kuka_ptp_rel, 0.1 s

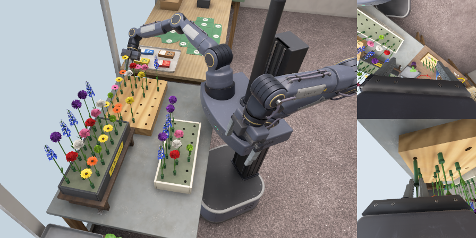R joints 76 67 46 45 -7 74 -108, 459 -590 874, 48 56 -67, -76 65 0, 14. L joints -26 -22 -25 100 -29 88 -2, 300 369 1235, 19 0 -98, 0 100 0, 110. Torso joints 577. Base. Camera 657 746 1914, -25 -61 -75, -93 37 1

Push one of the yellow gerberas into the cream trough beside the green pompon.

R: PTP_REL {A1 0.00, A2 -0.08, A3 0.00, A4 0.08, A5 0.03, A6 -0.02, A7 0.04}
R: GRIP(13.0)
